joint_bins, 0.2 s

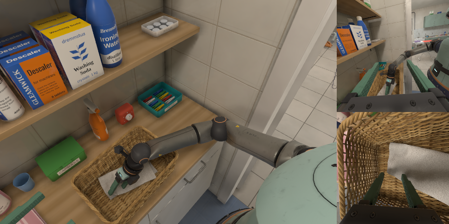R joints 71 9 -84 75 -111 59 71, 518 94 934, 24 44 -87, -3 -89 -46, 50. L joints 35 51 15 102 -48 87 -37, 388 256 1314, 19 -98 -7, -98 -18 -4, 80. Torso joints 414. Camera 141 200 1725, 48 -49 -73, -72 -69 -1

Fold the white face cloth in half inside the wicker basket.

130 128 128 129 129 131 129 170 128 128 128 128 128 128 128 255 128
